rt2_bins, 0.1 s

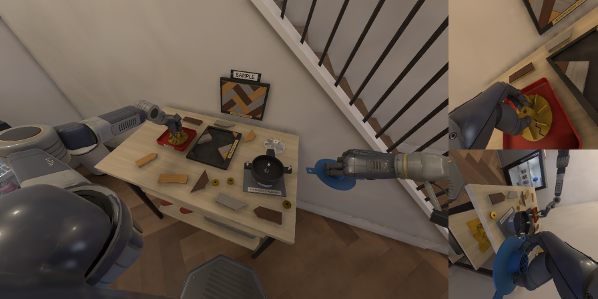R 497 -222 157, 56 13 -82, -22 98 0, 45, tips 16 15 125, 24 74 125, 7 75 125, -10 43 56, -22 42 51. L 580 465 41, 0 0 -100, -99 -13 0, 15, tips 15 -31 124, 23 -61 125, 5 -60 125, -10 -43 56, -22 -42 51. Base. Head 20 47. Camera 108 28 556, 64 23 -73, 34 -94 0

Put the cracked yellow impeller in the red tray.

0 128 128 128 128 128 128 175 128 128 128 128 128 128 128 128 128 128 128 128 128 128 128 128 128 128 128 128 128 212 128 131 128 128 126 128 128 126 128 128 128 128 128 128 128 128 128 128 128 128
